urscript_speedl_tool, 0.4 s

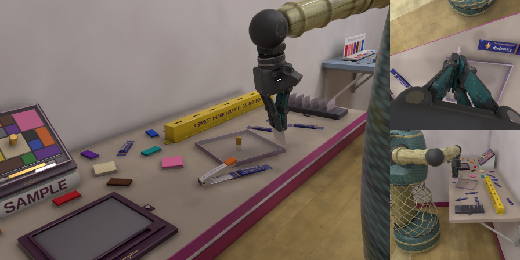R 195 288 799, 14 99 5, -96 15 -22, 0. Base. Camera 388, -2 35 94, 100 5 0

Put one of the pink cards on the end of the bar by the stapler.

speedl(in_tool([0.105, 0.164, 0.014, 0.03, -0.04, -0.44]), a=5)
rq_move(255)
set_base([0.000, 0.000, 0.000])
